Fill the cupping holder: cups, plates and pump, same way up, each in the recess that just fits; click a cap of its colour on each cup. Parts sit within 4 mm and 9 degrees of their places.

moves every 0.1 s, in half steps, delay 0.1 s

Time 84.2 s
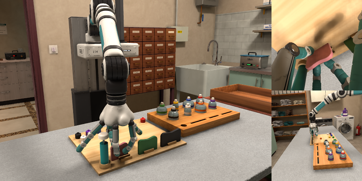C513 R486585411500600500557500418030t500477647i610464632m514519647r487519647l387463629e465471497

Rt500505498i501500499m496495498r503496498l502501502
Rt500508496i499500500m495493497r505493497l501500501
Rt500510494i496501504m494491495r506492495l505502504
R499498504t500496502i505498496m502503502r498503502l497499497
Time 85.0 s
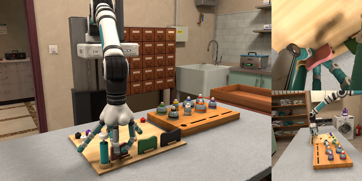C513 R486585411500600500557500418024t500480646i612464630m512516646r488516646l389464631e465471497

Rm500500499
Rt500501500m499498500r501499500
Rt500505500m497495500r503496500
hold
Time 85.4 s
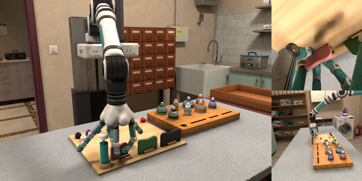C513 R486585411500600500557500418026t500479647i613463629m512517646r487517647l387463629e465471497

Rt500505500m497495500r503496500
Rt500505500m497495500r504495500
Rt500505500m497495500r504495500
Rt500505500m496495500r504495500
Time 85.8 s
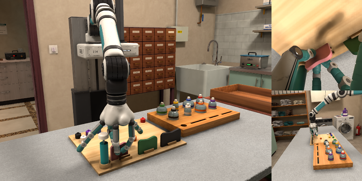C513 R486585411500600500557500418015t500485647i613463629m509512647r491513647l387463629e465471497

Rt500505500m496495499r504495499
Rt500500499m499499499r505494501
Rt500507495i499501501m495493495r505493495l501500501
Rt500516489i495502505m490487490r509487489l505501504
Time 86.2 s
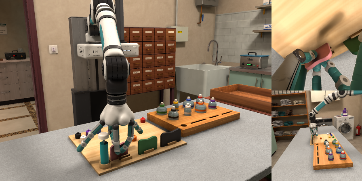C513 R486585411500600500557500418008t500488648i613463629m507509648r493509649l387463629e465471497

Rt500524483i494502505m486482484r513483482l506502505
R499496501t500523484i494502505m487483485r513483484l506502505
R499480501t500522485i494502505m488483486l506502505
R500460503i494502505l506502505
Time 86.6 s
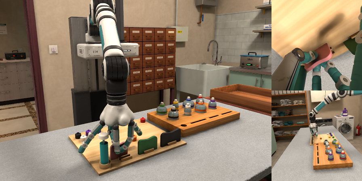C513 R486585411500600500557500418004t500489646i607465634m506508646r494508647l393465633e465471497

R514440514i494502504r512483486l506502504
R535430530499500499500i494502504l506502504
R556444546t500521486i494502504l506502504
R572470559499502499500i493502504l506502504
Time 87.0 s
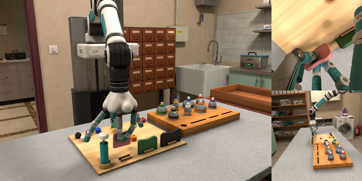C513 R490574414500600499557499418004t500489646i600468639m506508646r494508647l400467639e466459500

R579488563499502499500l507502504
R580494564497500497500l507502504
R580496564497500497500i496501502m489482487l505502503
R580496564497502497500
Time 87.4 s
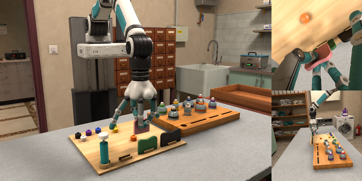C513 R507570427501600497557497418004t500489646i594470643m506508646r494508647l407469643e474448506

R579498563
R577498564499500499500i498501501m489482486l501501500
R577498564497500497500
R579496563497502497500
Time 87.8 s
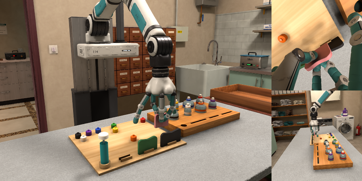C513 R523570439502600495556495417004t500489646i591470644m506508647r494508647l410471645e484443513

R579498563497502497500
R579498563497500497500
R577496564497500497500
R577496562
